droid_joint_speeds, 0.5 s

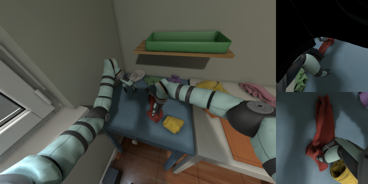R joints 100 19 -87 59 -108 90 -120, 541 62 761, -60 31 -74, 66 -34 -68, 2, tips 13 31 104, 16 47 105, 2 46 104. L joints 69 21 21 62 150 163 27, 624 238 843, 0 0 -100, 0 100 0, 40, tips 13 -13 104, 18 -65 105, 4 -66 105. Torso joints 144. Base. Head 17 29. Camera 219 28 1258, 68 26 -68, 29 -96 -8

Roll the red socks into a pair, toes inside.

[-0.03, 0.00, 0.06, 0.03, 0.12, 0.07, -0.07, 1.00, 0.000, 0.000, 0.000, 0.000, 0.000, 0.000, 0.000, 0.000, 0.000, 0.00, 0.00, 0.00, 0.00, 0.00, 0.00, 0.00, 0.51, 0.000, 0.000, 0.000, 0.000, 0.000, 0.000, 0.000, 0.000, 0.000, 0.000, 0.000, 0.000, 0.000, 0.00, 0.00]
